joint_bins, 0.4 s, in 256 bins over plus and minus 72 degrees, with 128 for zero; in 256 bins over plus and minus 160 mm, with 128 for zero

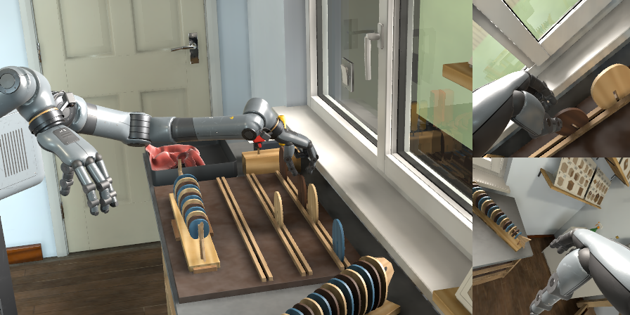R joints 80 61 -42 90 -111 92 -139, 605 -134 1208, 0 0 -100, 100 0 0, 96, tips 17 -13 122, 29 106 123, 6 107 125, -18 107 121. L joints 2 63 13 73 39 -57 30, 496 756 937, 6 9 -99, -70 -70 -11, 26, tips 17 -26 124, 25 -68 124, 6 -68 124, -13 -40 66. Torso joints 662. Base. Camera 1607 -946 1727, -58 73 -34, 79 61 -5

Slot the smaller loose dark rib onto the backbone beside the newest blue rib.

128 128 128 128 128 128 128 255 128 128 128 128 128 128 128 128 128 128 128 128 129 126 127 126 127 130 128 40 128 123 128 128 131 127 128 132 127 128 128 128 128 128 128 128
